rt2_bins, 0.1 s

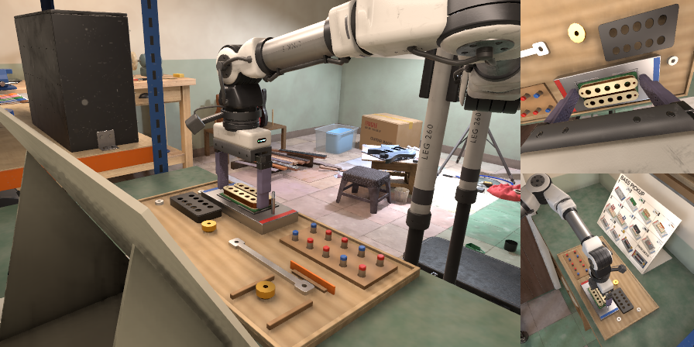R 620 -258 51, 0 0 -100, -2 -100 0, 110. Camera 1039 275 316, -62 -71 -32, -76 65 1

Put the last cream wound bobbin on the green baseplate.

0 128 128 128 128 128 128 0
